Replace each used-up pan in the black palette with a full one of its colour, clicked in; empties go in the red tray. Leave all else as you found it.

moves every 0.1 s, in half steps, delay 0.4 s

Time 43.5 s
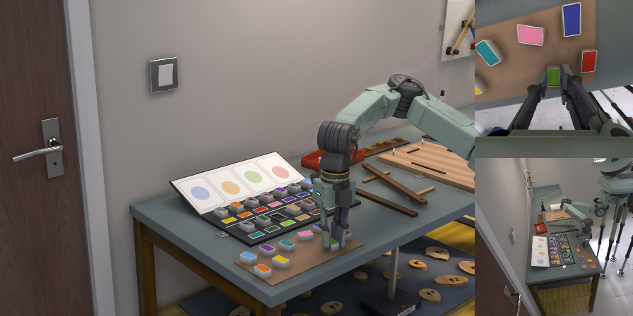C520 R552666570500600500590500544021e605600643

R458480554501492499500
R443494573500488500500e503522511
R435500582500484500500e500526511
R431502589500482500500e497524509
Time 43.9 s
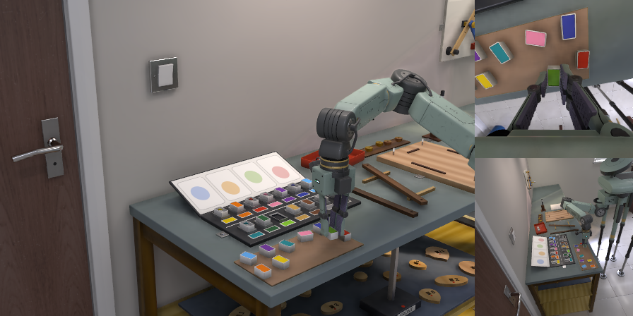C520 R551657572500600500590500545021e607597643

R430500590501482501500e492522503
R438502582501486501500e490516499
R446504570501488501500e490512496
R462512547
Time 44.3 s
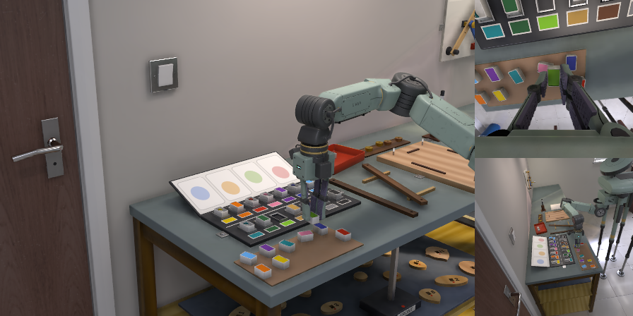C520 R540655586501600499585500552021e608600645

R478524526501496501500
R489528512
R496522502
R500512497
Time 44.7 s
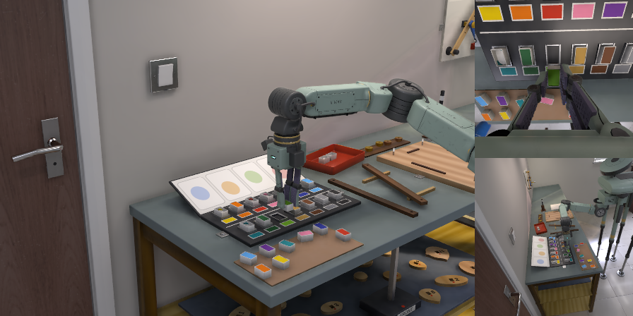C520 R527655603501600499579500561021e606604645

hold
hold
hold
R501508501
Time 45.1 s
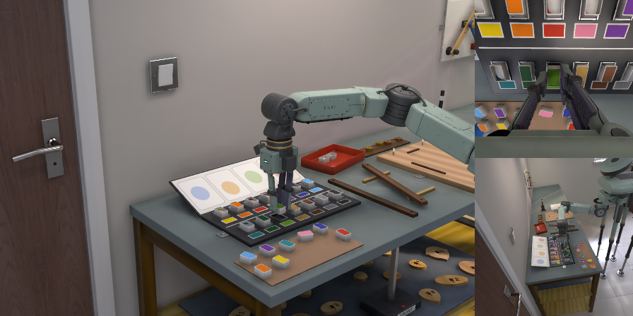C520 R524660607501600500578500563021e605607645

R501518501
R501520501
R500514500
R500506500
R500504500
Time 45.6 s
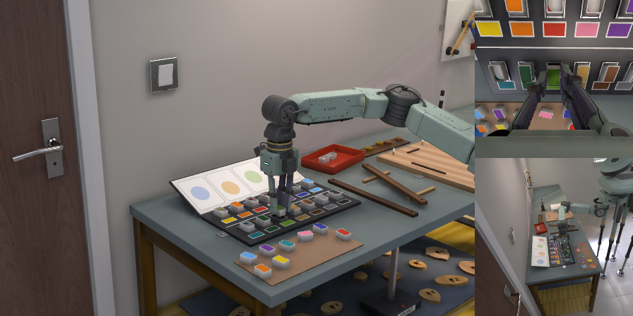C520 R524661607500600500578500563021e605607646

hold
hold
R500504500500500500510
R500504500500500500506
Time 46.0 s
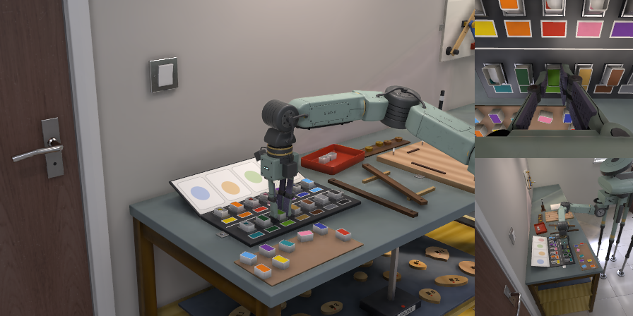C520 R524664607500600500578500562021e605609646

hold
hold
R500492500
R500478500
R500474500
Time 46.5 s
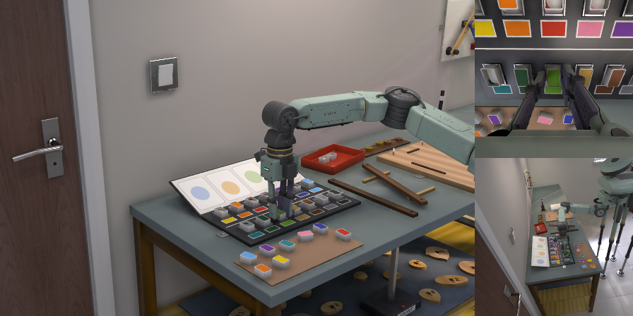C520 R524665607500600500578500562027e605609646

R500484500
hold
hold
R500500500500500500485
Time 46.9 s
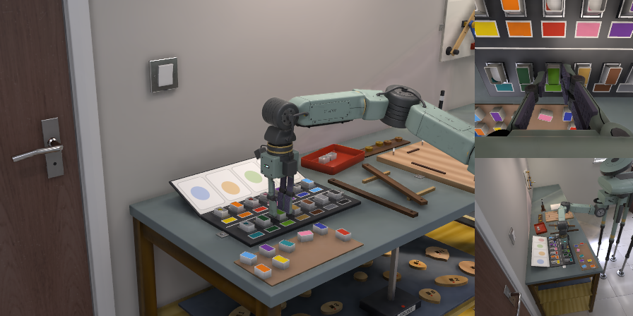C520 R524662607500600500578500562027e605608646

hold
hold
hold
hold
hold
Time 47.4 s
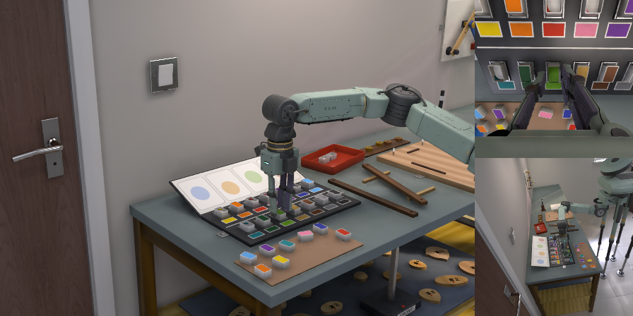C520 R524660607500600500578500563026e605607646

R500504500
R500510500
R500524500
R500538500
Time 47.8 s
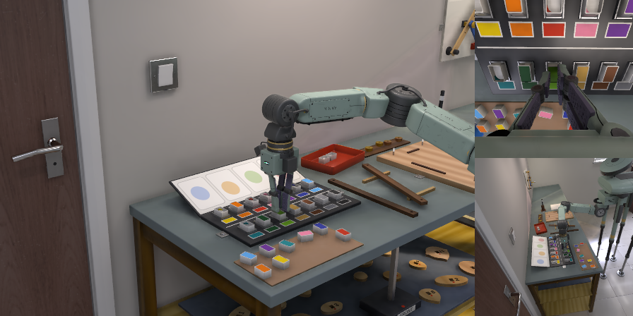C520 R524660607500600500578500563012e605607646

R500544500
R500544500
R500544500
hold
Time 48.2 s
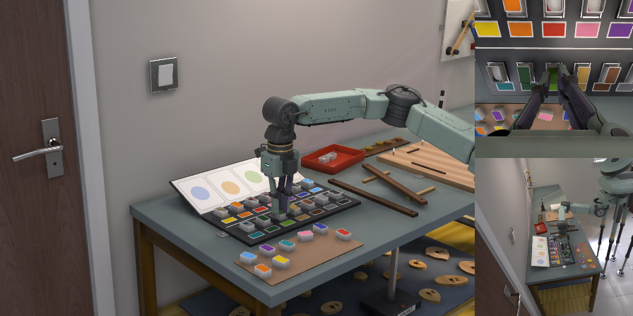C520 R524662607500600500578500562012e605608646

hold
R500532500
R500518500
R499494499
R494472495500500500515
R480464484
R463476469
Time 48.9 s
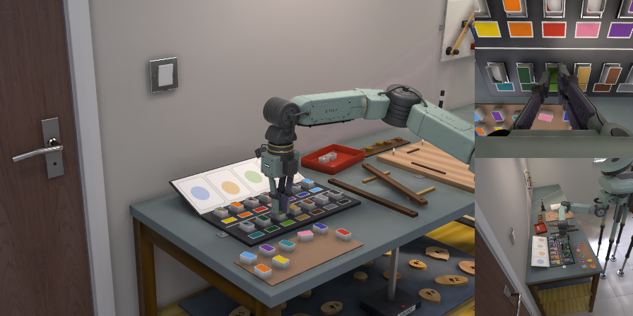C520 R524662607499600500578500562012e605608646

R442492454
R429500445
R431502445
R443506453
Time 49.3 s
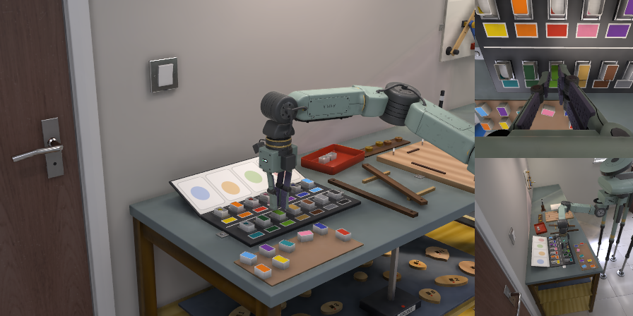C520 R522658606500600500578500562016e603605644

R464516472
R481528485
R494530495
R499524499
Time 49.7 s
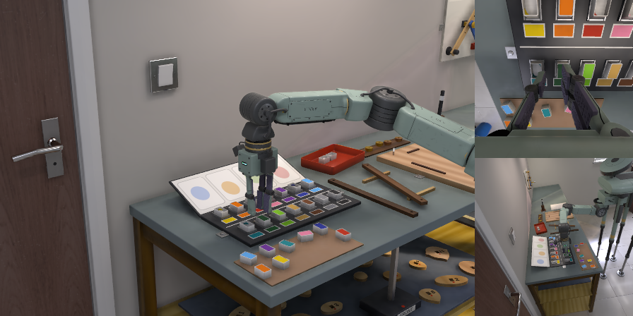C520 R509657595500600500578500562027e590606631

R500516500
R501510501500500500484
R500506500
hold
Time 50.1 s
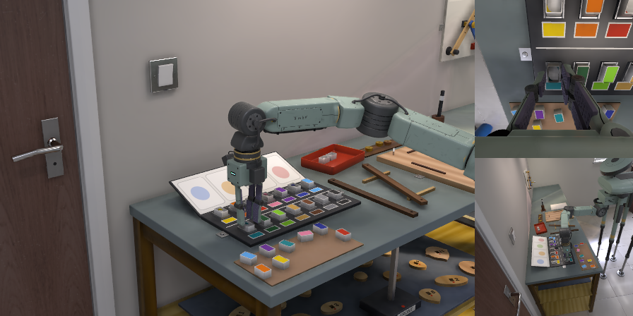C520 R504662591500600500578500562027e586608627

R500502500
hold
hold
hold
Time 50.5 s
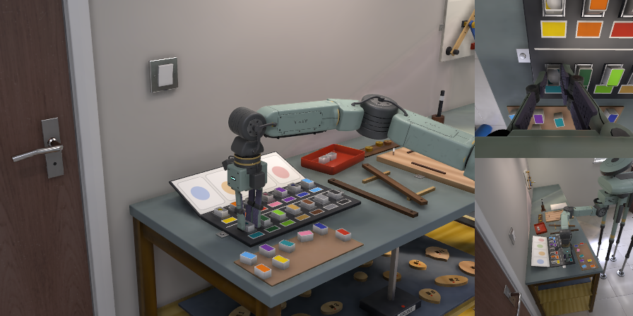C520 R503664591500600500578500562022e586610627

hold
R500490500
R500480500
R500464500
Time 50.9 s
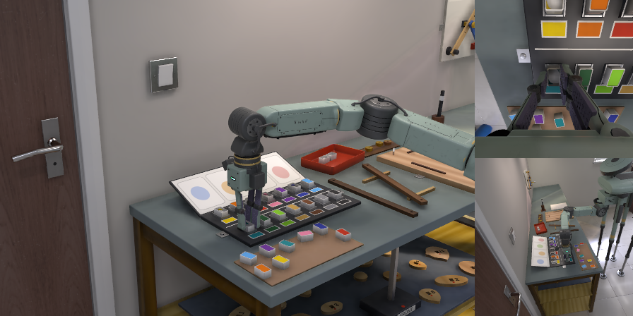C520 R503664591500600500578500562021e586610627

R501448501
R505462510500502500500
R511470524500506500500
R523480546500514500500
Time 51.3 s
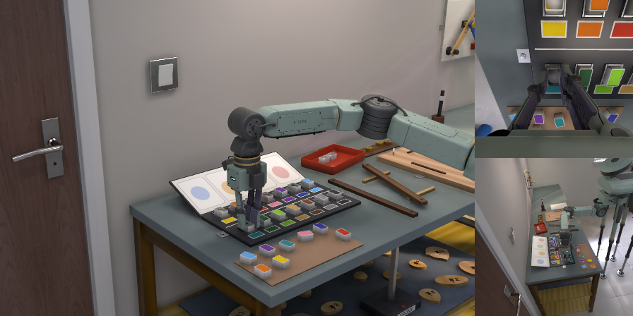C520 R503664591500600500578500562021e586609627

R532490565499520499500
R540500583499526499500
R546502594500532500500e556502560
R548500596500534500500
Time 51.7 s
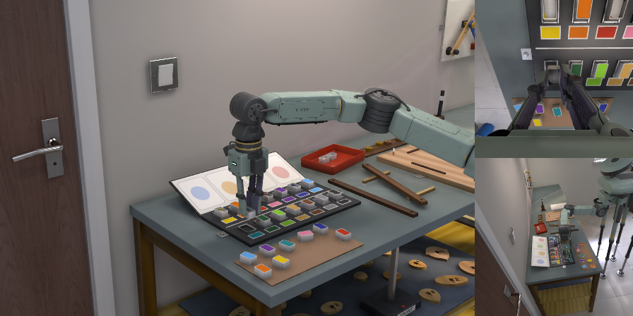C520 R505654593500600500579500561021e588605627

R548500596500536497500
R546500597500536497500
R546500597500536500500
R548500599500536500500
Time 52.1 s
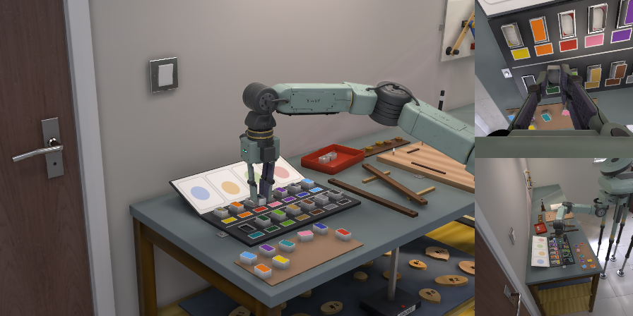C520 R513653610499600500589500545021e598604639

R549500597501536499500
R548500596501534499500
R546500594500534500500
R546500594500534500500
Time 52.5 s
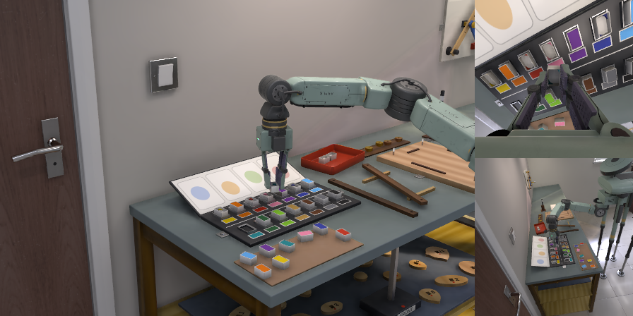C520 R523653630500600500598500520021e611603648

R549500600501536499500
R548500599501536499500
R548500596500536500500
R548500596500536500500
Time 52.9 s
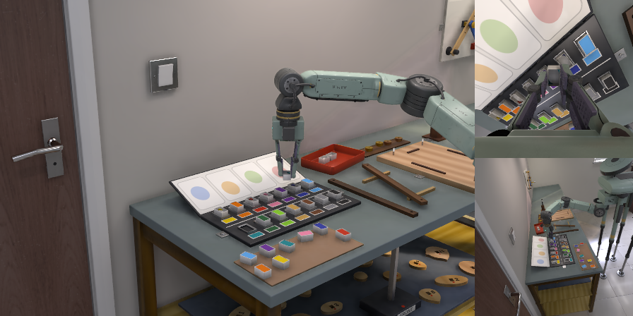C520 R533653651500600500600500494021e623603655

R546500594503534500500
R548500599503536500500
R546502594500534500500
R544508590500530500500
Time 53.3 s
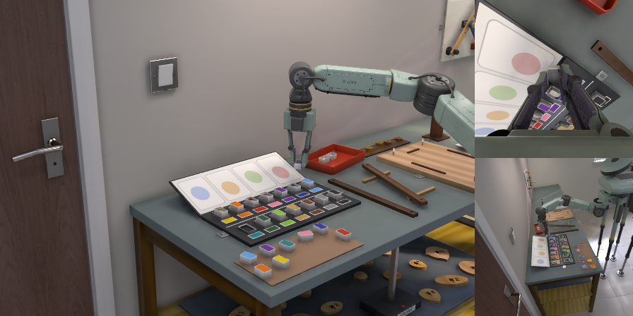C520 R543653672500600499595500467021e632603658

R538514579501524499500
R526520557503516500500
R515520533503510500500
R508512515
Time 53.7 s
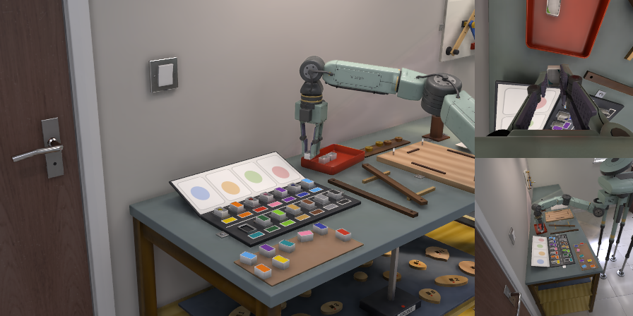C520 R554653693500600499583500444021e637604660

hold
R499500499500500500500
R499500499
hold
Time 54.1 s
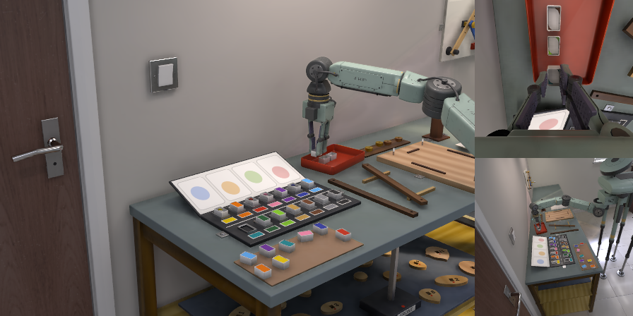C520 R560657705500600500575500434021e637606660

R499506499
R498516496
R500528497
R500534500
